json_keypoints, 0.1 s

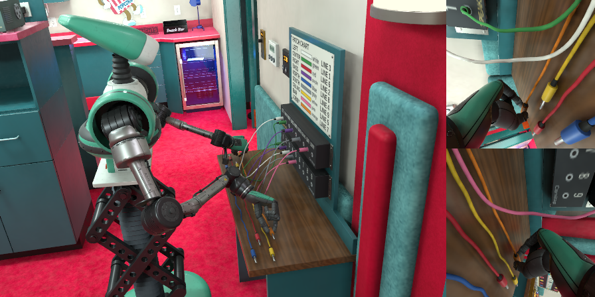R 452 -268 829, 2 -72 -70, 100 3 0, 1, tips 13 35 125, 16 58 126, 6 44 68, -10 40 60, -21 39 54. L 446 345 828, 0 72 -70, -100 0 0, 1, tips 15 -35 124, 16 -59 126, 7 -44 68, -9 -40 60, -21 -39 55. Base. Camera 217 -1347 1638, 8 91 -41, 99 -13 -8
{"right": {"points": [449.5, -181.9, 912.7, 441.8, -268.0, 828.9, 462.8, -267.4, 828.9], "thumb": [13.5, 34.7, 124.7], "index": [16.1, 57.7, 126.1], "middle": [6.3, 43.7, 68.3], "ring": [-9.5, 40.1, 60.1], "little": [-21.0, 39.4, 54.5]}, "left": {"points": [445.8, 259.2, 911.8, 435.1, 345.2, 828.1, 456.1, 345.3, 828.1], "thumb": [15.3, -35.4, 124.3], "index": [15.6, -58.9, 126.2], "middle": [6.7, -44.0, 67.7], "ring": [-9.5, -39.8, 60.3], "little": [-20.5, -39.2, 54.7]}, "base": [0.0, 0.0, 0.000]}

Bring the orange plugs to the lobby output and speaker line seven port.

{"right": {"points": [449.8, -181.7, 930.6, 442.5, -268.0, 846.9, 462.5, -267.4, 846.9], "thumb": [15.2, 43.9, 122.7], "index": [17.0, 49.1, 123.5], "middle": [6.3, 43.7, 66.2], "ring": [-9.6, 40.2, 58.6], "little": [-21.0, 40.4, 52.8]}, "left": {"points": [445.9, 259.2, 929.7, 435.6, 345.2, 846.1, 455.6, 345.3, 846.0], "thumb": [15.3, -42.1, 122.2], "index": [16.6, -50.9, 123.2], "middle": [6.7, -44.0, 65.6], "ring": [-9.6, -39.9, 58.8], "little": [-20.5, -39.3, 53.3]}}
